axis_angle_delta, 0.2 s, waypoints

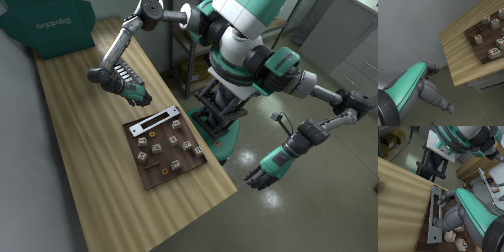R 543 -119 133, -1 1 -100, -90 44 1, 37, tips 15 21 124, 23 73 125, 6 73 125, -10 40 66, -22 39 59. L 383 416 175, 0 0 -100, -100 1 0, 96, tips 15 12 123, 21 -106 124, 4 -106 125, -13 -107 122, -28 -104 102. Base. Camera 735 352 786, -39 -32 -86, -75 65 9

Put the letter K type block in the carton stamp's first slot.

right position: 0.0 -0.1 0.0; rotation: -0.99 -0.02 -0.14 0.1; gripper: 3.8; thumb: 0.0 0.0 0.0; index: 0.0 0.0 0.0; middle: 0.0 0.0 0.0; ring: 0.0 0.0 0.0; little: 0.0 0.0 0.0
left position: 0.0 0.0 0.0; rotation: -0.84 -0.54 0.00 0.3
base: 1.8 5.3 1.0
